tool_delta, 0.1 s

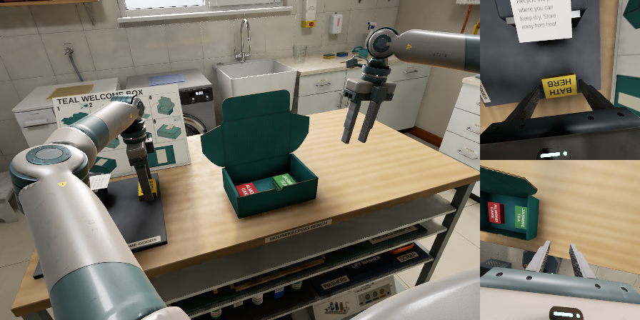R 317 376 731, -14 99 -5, 94 15 32, 50. L -312 506 709, 0 100 0, -30 0 95, 97. Base. Camera 539, -2 51 86, 100 5 0

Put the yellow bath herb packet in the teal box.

L500500502500500500499 B500500500
